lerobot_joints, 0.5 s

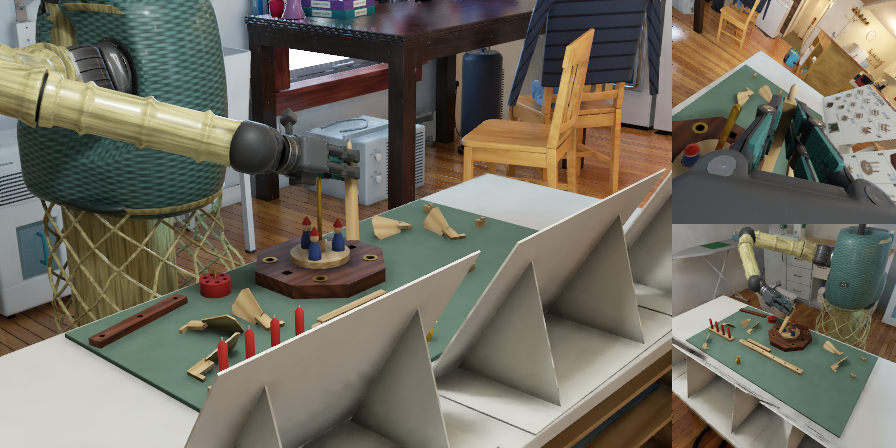R joints 118 58 53 112 -1 -35 -110, 698 -115 221, 8 94 -33, 96 2 29, 15. Torso joints 570. Base. Camera 1742 -1377 702, -61 72 -34, 77 64 -2
{"j1.pos": 117.5, "j2.pos": 58.2, "j3.pos": 53.0, "j4.pos": 112.1, "j5.pos": -1.2, "j6.pos": -35.4, "j7.pos": -110.4, "grip.pos": 14, "t1.pos": 570.0, "forward.pos": 0.0, "left.pos": 0.0, "turn_left.pos": 0.0}

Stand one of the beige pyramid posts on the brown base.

{"j1.pos": 111.1, "j2.pos": 72.2, "j3.pos": 54.9, "j4.pos": 111.9, "j5.pos": 10.1, "j6.pos": -49.2, "j7.pos": -110.1, "grip.pos": 0, "t1.pos": 570.0, "forward.pos": 0.0, "left.pos": 0.0, "turn_left.pos": 0.0}
